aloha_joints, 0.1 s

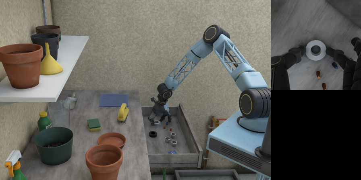R joints 38 63 33 104 90 -28 -16, 747 -171 26, 24 -10 -96, -24 -97 4, 48, tips 0 -36 175, 30 94 176, 0 34 178, -30 95 176. Torso joints 552. Camera -246 1177 993, 61 -68 -40, -74 -68 2
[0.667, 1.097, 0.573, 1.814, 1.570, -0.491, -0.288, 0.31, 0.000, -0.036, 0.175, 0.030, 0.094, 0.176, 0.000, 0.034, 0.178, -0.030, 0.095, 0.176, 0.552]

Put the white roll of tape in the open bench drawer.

[0.666, 1.098, 0.573, 1.813, 1.571, -0.492, -0.288, 0.32, 0.000, -0.037, 0.175, 0.030, 0.096, 0.176, 0.000, 0.035, 0.178, -0.030, 0.095, 0.176, 0.552]
